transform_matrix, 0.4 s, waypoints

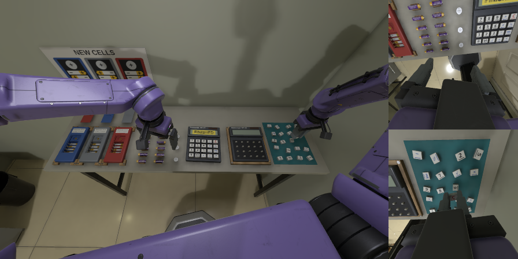R 388 -543 62, 0 0 -100, -5 -100 0, 19. L 408 44 182, 0 0 -100, -50 -87 0, 94. Base. Camera 120 -15 649, 55 -12 -83, -21 -98 0
right matrix: 0.999 -0.048 -0.003 0.388 -0.048 -0.999 -0.003 -0.543 -0.003 0.003 -1.000 0.062; gripper: 0.019
left matrix: 0.865 -0.501 -0.003 0.408 -0.501 -0.865 -0.001 0.044 -0.003 0.002 -1.000 0.182; gripper: 0.094
base: 0.000 0.000 0.000

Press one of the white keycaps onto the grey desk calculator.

right matrix: 0.985 -0.173 0.000 0.401 -0.173 -0.985 -0.002 -0.429 0.000 0.002 -1.000 0.064; gripper: 0.000
left matrix: 0.865 -0.501 -0.003 0.408 -0.501 -0.865 -0.002 0.044 -0.002 0.003 -1.000 0.182
